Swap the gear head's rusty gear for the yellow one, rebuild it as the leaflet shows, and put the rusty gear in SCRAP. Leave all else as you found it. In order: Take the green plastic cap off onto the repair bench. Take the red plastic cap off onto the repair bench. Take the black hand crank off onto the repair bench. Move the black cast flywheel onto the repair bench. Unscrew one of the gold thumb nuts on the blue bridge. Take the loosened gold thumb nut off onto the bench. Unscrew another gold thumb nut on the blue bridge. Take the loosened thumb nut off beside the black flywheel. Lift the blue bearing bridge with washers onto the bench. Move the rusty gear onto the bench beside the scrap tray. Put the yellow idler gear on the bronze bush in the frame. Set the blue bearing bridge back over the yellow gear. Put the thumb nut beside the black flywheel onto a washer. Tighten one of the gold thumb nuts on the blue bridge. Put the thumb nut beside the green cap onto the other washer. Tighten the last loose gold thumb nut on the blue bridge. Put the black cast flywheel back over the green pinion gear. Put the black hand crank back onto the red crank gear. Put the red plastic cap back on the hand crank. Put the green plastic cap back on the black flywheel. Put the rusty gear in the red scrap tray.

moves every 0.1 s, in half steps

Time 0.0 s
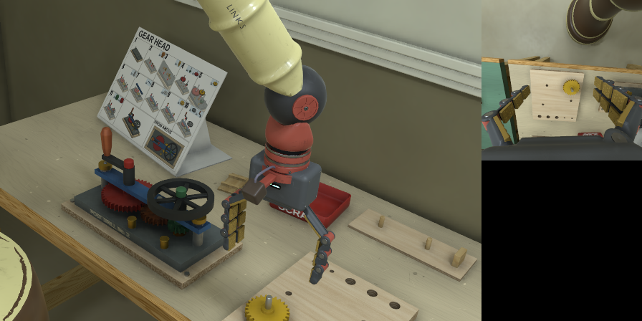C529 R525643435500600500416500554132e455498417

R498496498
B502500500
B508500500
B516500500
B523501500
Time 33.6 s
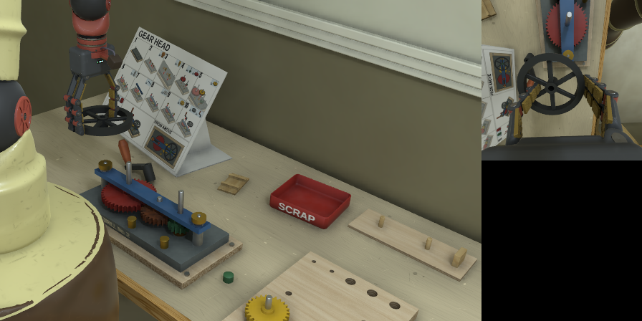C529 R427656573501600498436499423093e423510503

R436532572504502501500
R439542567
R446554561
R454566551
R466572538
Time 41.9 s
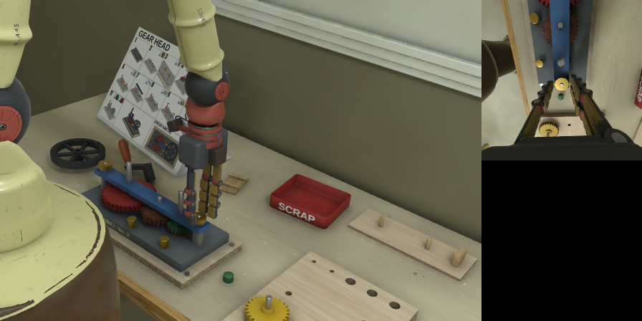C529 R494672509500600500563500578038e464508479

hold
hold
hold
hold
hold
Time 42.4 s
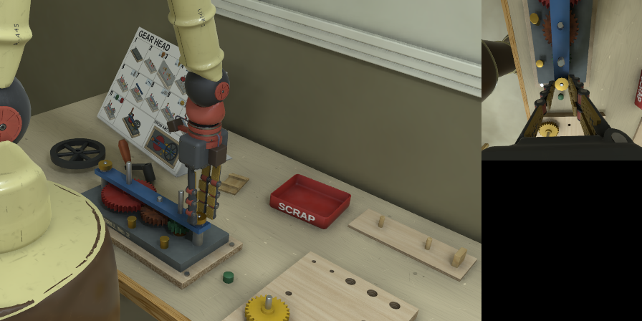C529 R494672509500600500563500578030e464508479

hold
hold
R500498498500500500490
R500498498500476500500
R500498498500432500500
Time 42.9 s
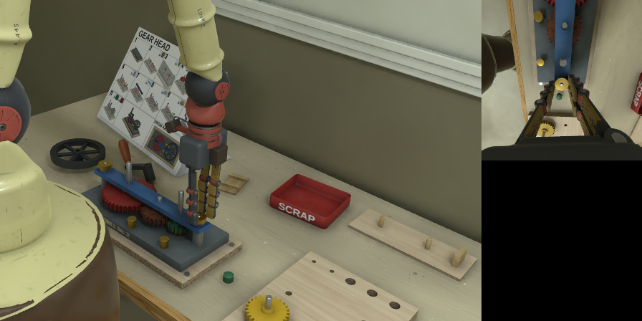C529 R494672509500600500557500582030e464508479

R500498498500402500500
R500498498500394500500
R497498497500394502500
R499498496500394502500
R499498496500394500500
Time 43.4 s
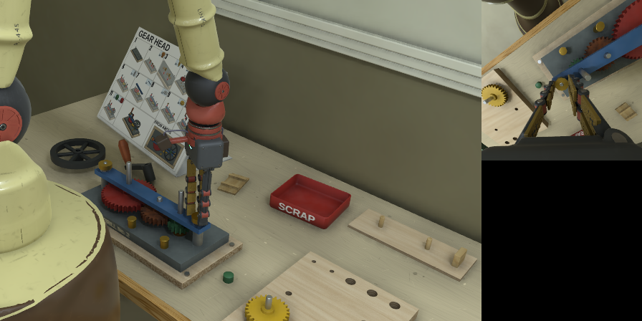C529 R494672510500600500456500590029e464508479

R499498496500394500500
R499498496500394502500
R499498496500394502500
R499498496500394500500
R499498496500394500500
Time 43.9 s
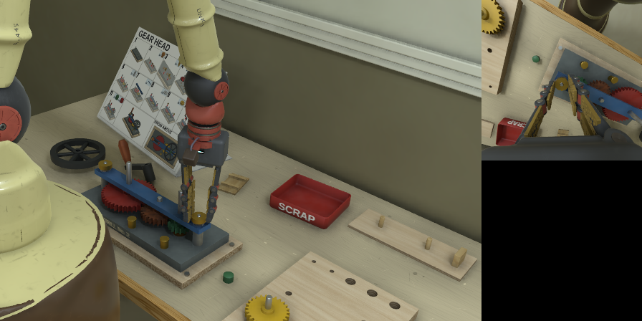C529 R494672510500600500401500511029e464508478

R501498496500394500500
R501498496500394500500
R501498496500394500500
R501498496500394500500
R501498496500394500500
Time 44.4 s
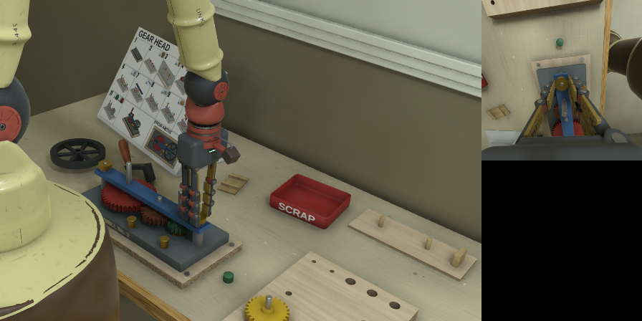C529 R494672510500600500437500422029e464508478

R501498496500394500500
R501498496500394500500
R503498495500394500500
R503498497500394500500
R503498497500394500500
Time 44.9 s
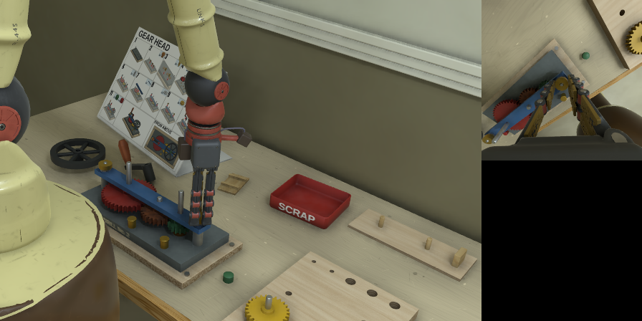C529 R494672509500600500532500405029e464508478

R502498498502418500500
R502498498502460500500
hold
hold
R502498498500502500515
R502498498500512500508
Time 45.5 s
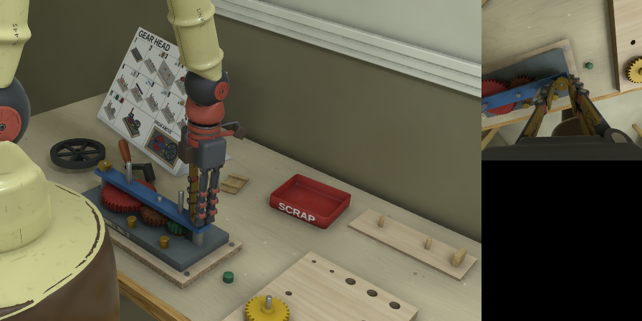C529 R494672509500600500557500418029e464508478

R502498498500552500500
R502498498500596498500
R502498498500616498500
R500496498500620500500
R500496498500620500500
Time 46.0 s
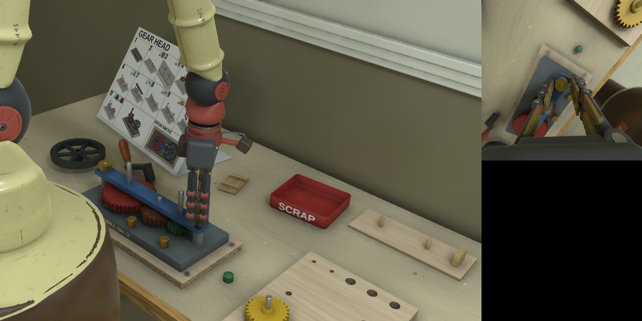C529 R494672509500600500478500402037e464508478

R500498498500620498500
R500498498500618498500
R500496498500618500500
R500496498500618500500
R500498498500620500500
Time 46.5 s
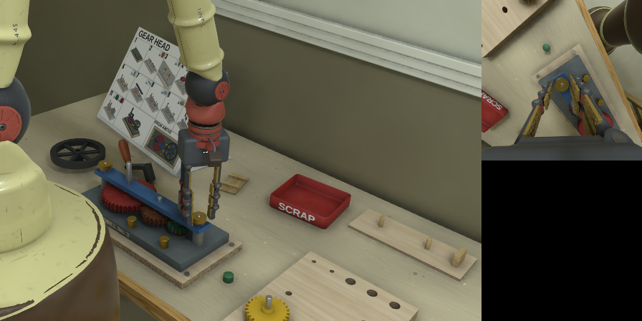C529 R494672509500600500402500478037e463508478

R500498498500620500500
R500496498500618500500
R500496498500618500500
R500498498500618500500
R500498498500618500500
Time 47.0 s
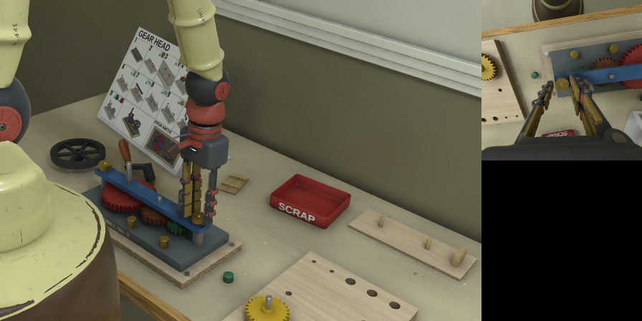C529 R494672509500600500438500579037e464508478

R500496498500618500500
R500496498500620500500
R498498498500620500500
R498498498500618500500
R500498498500618500500
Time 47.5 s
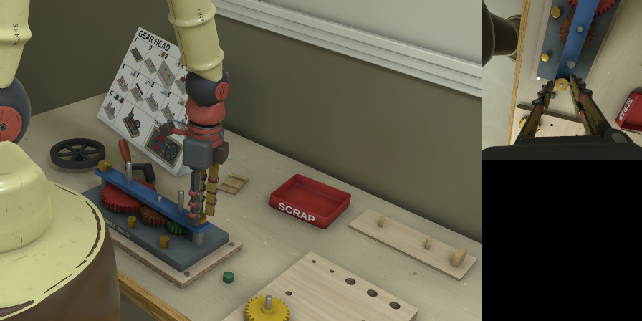C529 R494672510500600500544500590037e464508478

R500496498500618500500
R499496496500618500500
R499498496500618500500
R500498498500618500500
R498498498498620500500
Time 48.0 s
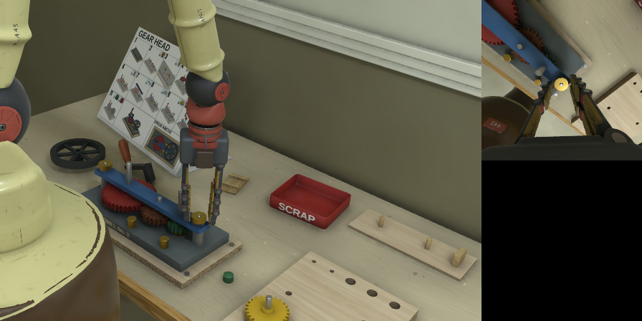C529 R494672509500600501600500499037e464508478

R498496498498612500500
R500496498500568498500
hold
R498498498500504500500
hold
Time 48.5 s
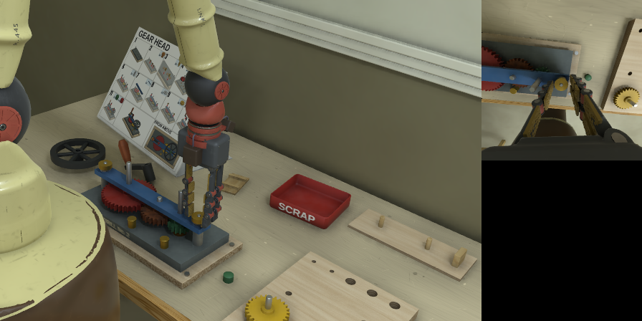C529 R494672509500600500585500448037e464508478

hold
R500496498500498500484
R500496498500496500500
hold
R500498498502490500500
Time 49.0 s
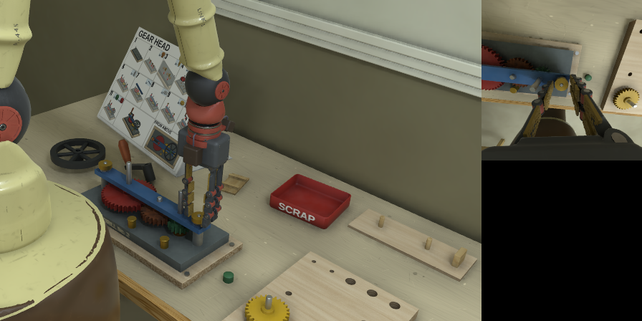C529 R494672510500600500587500450037e464508478

R500498498502452500500
R499498496500412500500
R500496498500394500500
R502496498500390500500
R501496496500388500500
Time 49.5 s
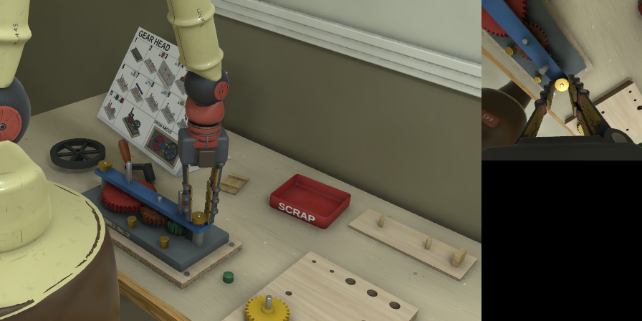C529 R494672510500600500597500523030e463508478

R501496496500390500500
R501496496500390500500
R502496498500390500500
R502496498500390500500
R502496498500390500490
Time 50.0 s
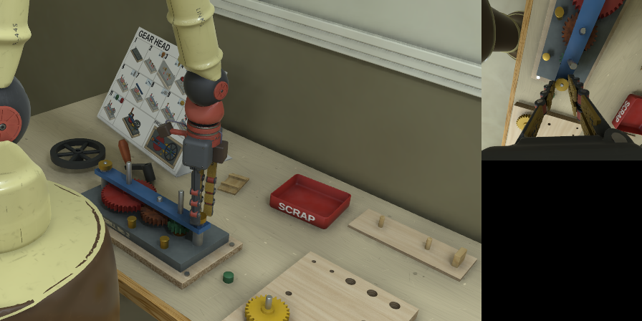C529 R494672510501600500519500598029e463508478

R502496498500390502500
R502496498500390502500
R502496498500390500500
R502496498502390500500
R502496498502390500500
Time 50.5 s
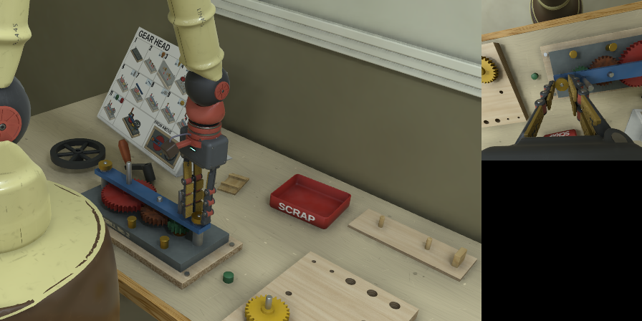C529 R494672509500600500425500566029e464508478

R500496498500390500500
R500496498500390500500
R500496498500390500500
R500496498500390500500
R500496498500390500500
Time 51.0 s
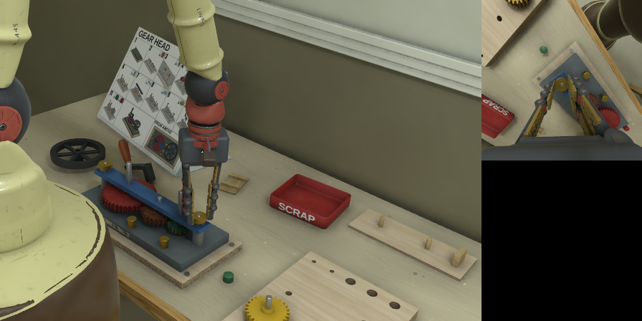C529 R494672510500600500405500469029e463508478

R500496498500390500500
R500496498500390500500
R499496496500388502500
R499496496500388502500
R499496496500390500500
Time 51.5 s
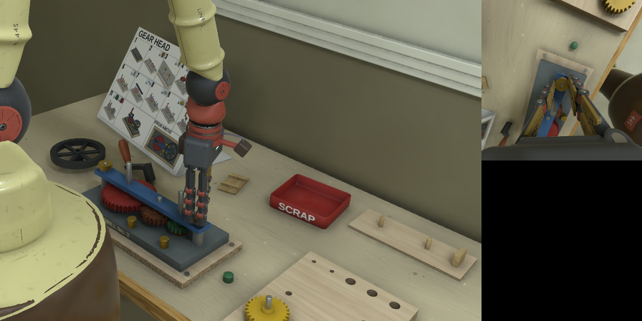C529 R494672510500600500480500402029e464508478

R499496496500390500500
R499496496500390500500
R499496496500398500500
R499496496500436500500
hold
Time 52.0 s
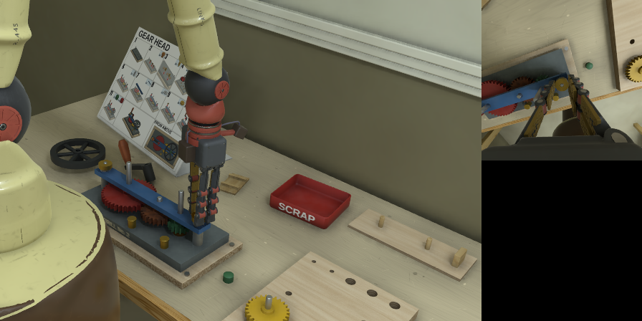C529 R494672510500600500555500417029e463508478

hold
hold
R499496496500502500515
R501496496500510500508
R501496496500552500500
R499496496500596500500
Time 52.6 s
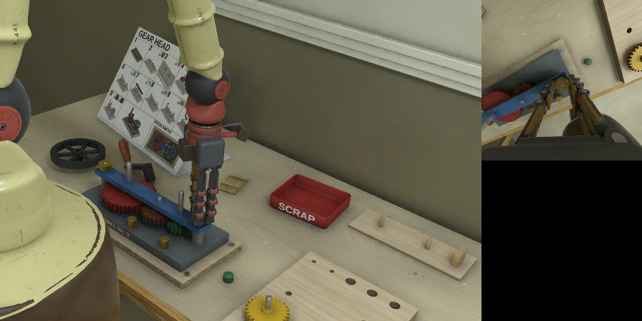C529 R494672510500600500533500406033e463508478

R499496496500618500500
R500498498500620498500
R500498498500618498500
R500498500500618500500
R500498498500620500500
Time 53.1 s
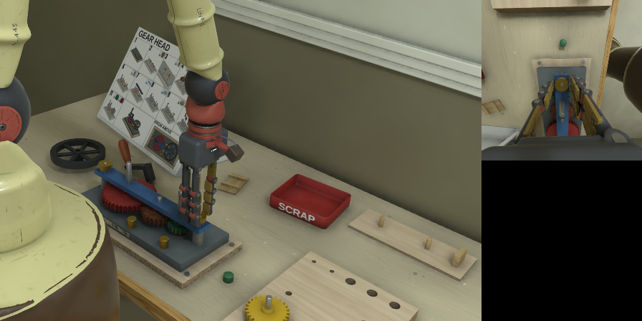C529 R494672509500600500438500422037e463508478

R500496498500620500500
R500496498500618500500
R500496498500618500500
R500498498500620500500
R500498498500620500500
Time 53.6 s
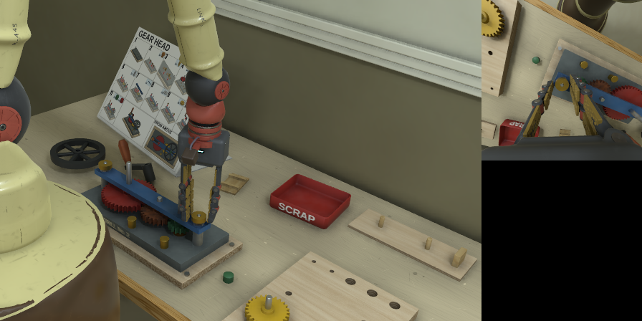C529 R494672509500600500406500534037e463508478

R500498498500618500500
R500496498500618500500
R500496498500618500500
R500496498500618500500
R497498497500618500500
